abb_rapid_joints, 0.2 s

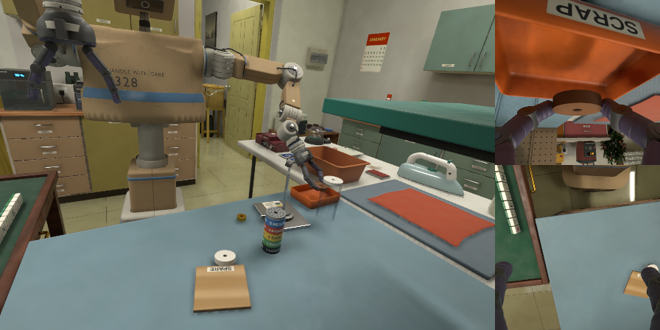R joints 135 -3 -126 68 -75 54 64, 436 -121 353, 0 0 -100, 0 100 0, 126, tips 0 -74 146, 0 74 147. L joints 75 88 -121 109 -5 -43 26, 372 587 63, 60 36 -71, -52 86 0, 42, tips 0 30 146, 0 -29 146. Torso joints 556. Base. Camera 1049 39 425, -88 33 -35, 32 94 8
T_ROB_R: MoveAbsJ [134.5,-2.8,-126.0,67.8,-74.5,54.1,63.5], vmax, fine, tool0;
T_ROB_R: g_MoveTo 126.1;
T_ROB_R: Set_thumb [0.0,-74.4,146.1];
T_ROB_R: Set_index [0.0,73.6,146.7];
T_ROB_L: MoveAbsJ [75.1,87.6,-121.0,109.3,-4.5,-42.7,26.2], vmax, fine, tool0;
T_ROB_L: g_MoveTo 42.3;
T_ROB_L: Set_thumb [0.0,29.5,145.6];
T_ROB_L: Set_index [0.0,-29.4,146.3];
Set_torso [556.2];
Set_base [0.0,0.0,0.0];

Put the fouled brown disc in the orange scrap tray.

T_ROB_L: MoveAbsJ [74.2,86.6,-121.7,108.5,-2.8,-42.8,26.1], vmax, fine, tool0;
T_ROB_L: g_MoveTo 27.4;
T_ROB_L: Set_thumb [0.0,12.8,140.6];
T_ROB_L: Set_index [0.0,-5.1,139.0];
Set_base [0.0,-0.1,0.0];
